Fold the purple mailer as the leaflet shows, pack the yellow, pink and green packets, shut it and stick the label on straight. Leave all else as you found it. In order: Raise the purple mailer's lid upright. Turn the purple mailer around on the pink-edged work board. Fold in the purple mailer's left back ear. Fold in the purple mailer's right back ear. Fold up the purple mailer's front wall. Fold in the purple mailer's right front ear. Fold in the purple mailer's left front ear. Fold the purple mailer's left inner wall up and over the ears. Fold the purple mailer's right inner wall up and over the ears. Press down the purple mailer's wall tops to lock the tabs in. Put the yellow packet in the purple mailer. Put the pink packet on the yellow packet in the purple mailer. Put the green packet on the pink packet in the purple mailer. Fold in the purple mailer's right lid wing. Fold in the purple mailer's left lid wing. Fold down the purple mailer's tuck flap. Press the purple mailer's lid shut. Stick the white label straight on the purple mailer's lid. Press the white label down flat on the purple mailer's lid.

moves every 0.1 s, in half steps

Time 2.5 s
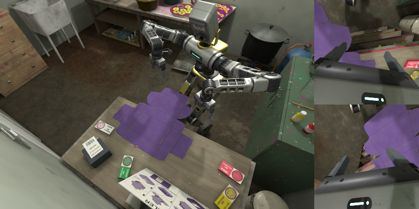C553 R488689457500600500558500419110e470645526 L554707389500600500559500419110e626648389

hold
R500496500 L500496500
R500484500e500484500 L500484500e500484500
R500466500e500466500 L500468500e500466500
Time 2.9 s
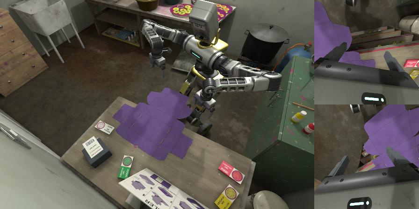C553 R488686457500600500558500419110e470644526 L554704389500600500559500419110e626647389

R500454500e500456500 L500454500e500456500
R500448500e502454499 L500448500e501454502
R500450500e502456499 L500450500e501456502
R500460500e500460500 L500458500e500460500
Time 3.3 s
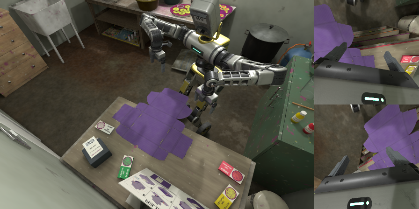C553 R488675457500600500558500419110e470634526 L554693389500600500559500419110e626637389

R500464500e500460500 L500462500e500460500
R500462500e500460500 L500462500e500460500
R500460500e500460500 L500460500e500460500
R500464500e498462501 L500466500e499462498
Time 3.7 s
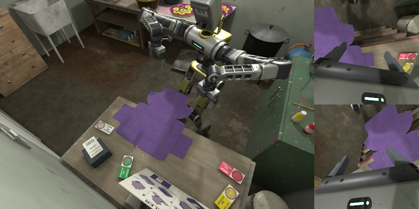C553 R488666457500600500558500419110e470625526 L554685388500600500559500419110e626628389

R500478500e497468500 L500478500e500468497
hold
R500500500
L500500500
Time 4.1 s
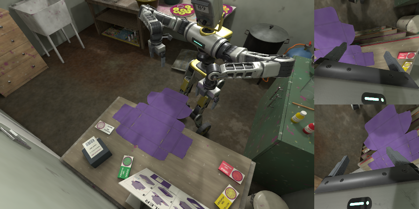C553 R488665457500600500559500419110e470621526 L554683389500600500559500419110e626624389

hold
hold
B501500498
B504500490
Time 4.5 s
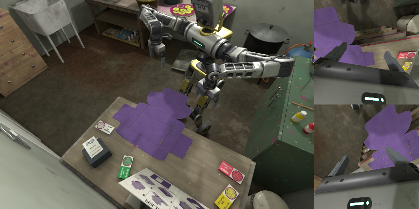C553 R487664458500600500558500419110e470621526 L553683389500600500558500419110e626624389

B509500476
L497500500 B515499461
B520499449
R497500503 L496500501 B524499439
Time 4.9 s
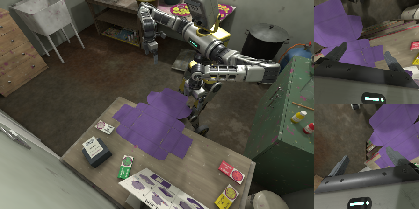C553 R476664466500600500547500412110e468621535 L532683389500600500547500412110e608624381

B527499432
B528498430
B527498430
B525498434
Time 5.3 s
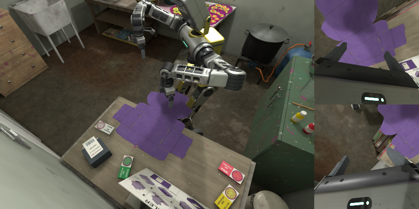C553 R459664483500600500527500404110e466621552 L498683395500600500527500404110e570623371

B522499442
B518499452
R501500498 B514499464
B508500479
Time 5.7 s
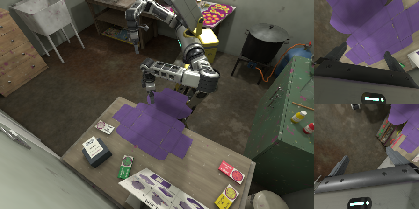C553 R451664495500600500514500401110e468621564 L477683403500600500514500401110e542623370

hold
R503498497 L503500497 B500500506
B500500516
B500500525
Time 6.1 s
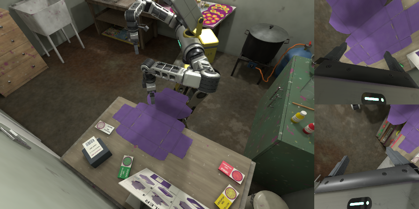C553 R451664492500600500516500401110e466621563 L480683401500600500517500401110e543623369

R499500497 L501500498 B500500533
B500500541
R501500498 B500500549
B500500556
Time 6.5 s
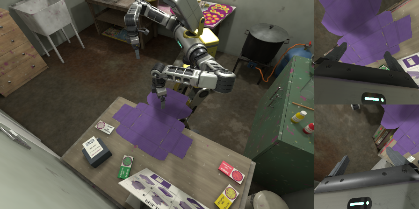C553 R452664478500600500530500404110e459621551 L493683392500600500530500405110e559624369

L501500498 B500500563
B500500568
R501500498 B500500572
B500500575
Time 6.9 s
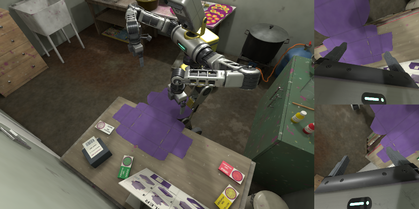C553 R458664457500600500549500413110e449621530 L517683382500600500550500413110e585624373

B500500578
B500500580
B500500580
B500500578
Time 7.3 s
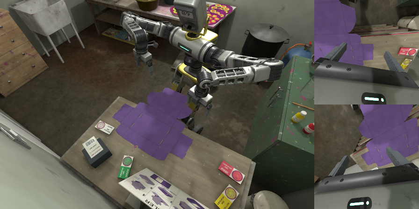C553 R470664435500600500569500428110e443621504 L545683376500600500569500428110e613624385

B500500576
B500500573
B500500569
B500500564
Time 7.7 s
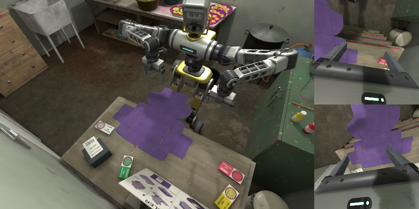C553 R485664419500600500583500445110e443621479 L571683378500600500583500445110e636624401

B500500558
B500500551
B500500543
R498500500 B500500535
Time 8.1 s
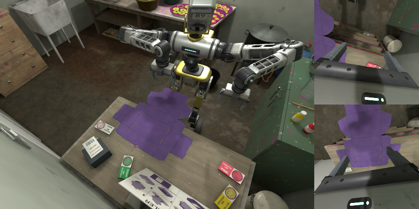C553 R497664409500600500591500458110e447621462 L588683382500600500591500458110e650624416

L498500500 B500500527
B500500518
R498500502 L498500500 B500500508
hold
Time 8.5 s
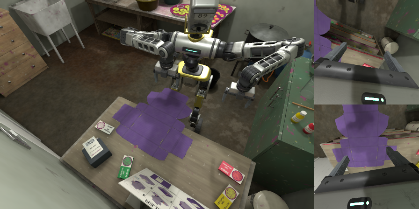C553 R501664407500600500592500462110e449621456 L593683384500600500593500462110e654624422

hold
hold
hold
E496502
E478513
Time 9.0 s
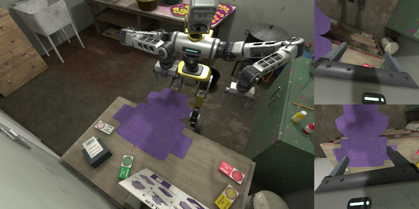C553 R501664407500600500592500462110e449621456 L593683384500600500593500462110e654624422

E453529
E436539
E440536
hold
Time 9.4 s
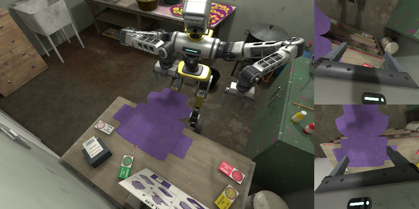C553 R501664407500600500592500462110e449621456 L593683384500600500593500462110e654624422

hold
hold
hold
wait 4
L500500496498500501500
